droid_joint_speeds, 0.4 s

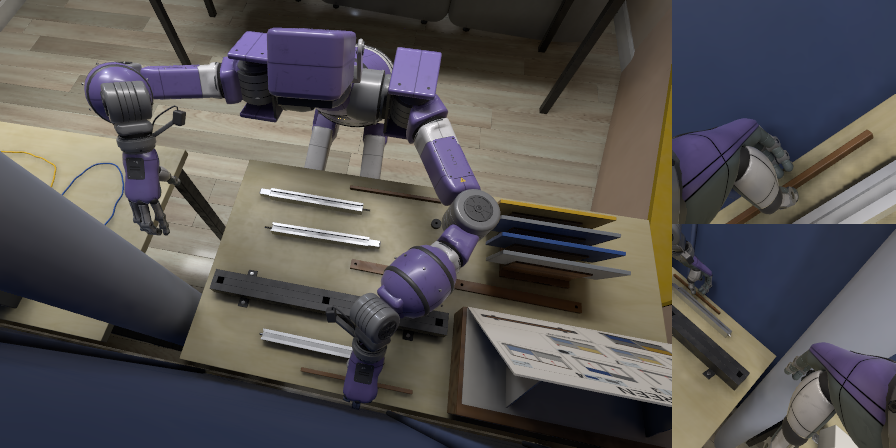R joints 145 73 -67 120 -90 91 -143, 485 -271 961, 0 0 -100, 99 16 0, 96, tips 15 -12 123, 21 106 124, 4 106 125, -13 107 122. L joints 127 35 -83 74 61 -66 44, 731 184 773, 0 0 -100, -100 -3 0, 20, tips 15 -29 124, 24 -64 125, 6 -64 125, -10 -40 66. Torso joints 196. Base. Camera 762 183 1657, -40 -13 -91, -22 97 -4

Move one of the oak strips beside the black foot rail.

[0.00, 0.00, 0.00, 0.00, 0.00, 0.00, 0.00, 0.00, 0.000, 0.000, 0.000, 0.000, 0.000, 0.000, 0.000, 0.000, 0.000, 0.000, 0.000, 0.000, -0.04, 0.00, 0.00, -0.01, -0.03, 0.03, 0.01, 0.82, 0.000, -0.007, 0.000, 0.000, 0.005, 0.000, 0.000, 0.007, 0.000, 0.000, 0.000, 0.000, 0.000, 0.000, 0.000, 0.000]
